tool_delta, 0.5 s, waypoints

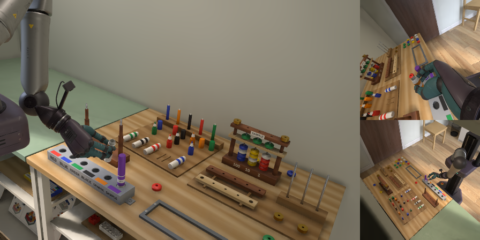R -161 472 783, 69 52 50, 45 24 -86, 15, tips 15 33 123, 23 63 125, 6 62 124, -10 43 56, -22 42 51. Base. Camera 616, 5 42 91, 99 -11 0

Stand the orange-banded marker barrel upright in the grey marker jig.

R461512516464514486485t503524490i499485495m500488494r500500500l500500500 B500500500
